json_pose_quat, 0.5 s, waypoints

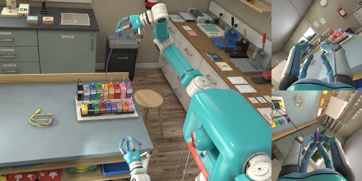R 442 -453 614, 77 -32 -54, 36 -48 80, 10, tips 0 -15 122, 14 0 122, 0 8 119, -9 0 120. L 416 -154 184, 7 -96 25, -100 -8 0, 30, tips 0 22 123, 22 0 123, 0 -22 123, -22 0 123. Base. Camera 721 745 1123, -27 -78 -56, -96 24 12
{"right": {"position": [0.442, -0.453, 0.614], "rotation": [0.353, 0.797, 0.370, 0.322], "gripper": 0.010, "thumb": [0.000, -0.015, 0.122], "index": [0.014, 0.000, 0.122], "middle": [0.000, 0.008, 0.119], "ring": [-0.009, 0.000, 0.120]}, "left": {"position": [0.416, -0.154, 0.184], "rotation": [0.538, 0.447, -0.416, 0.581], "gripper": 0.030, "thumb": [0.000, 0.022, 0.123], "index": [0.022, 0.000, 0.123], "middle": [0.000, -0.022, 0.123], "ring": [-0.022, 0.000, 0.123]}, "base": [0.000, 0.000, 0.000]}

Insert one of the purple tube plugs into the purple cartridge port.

{"right": {"position": [0.443, -0.453, 0.613], "rotation": [0.353, 0.798, 0.370, 0.320], "gripper": 0.000, "thumb": [0.000, -0.005, 0.117], "index": [-0.001, 0.000, 0.115], "middle": [0.000, 0.000, 0.114], "ring": [0.000, 0.000, 0.114]}, "left": {"position": [0.417, -0.154, 0.184], "rotation": [0.541, 0.450, -0.412, 0.578], "gripper": 0.031, "index": [0.021, 0.000, 0.123], "middle": [0.000, -0.023, 0.124]}, "base": [-0.056, 0.000, -0.001]}
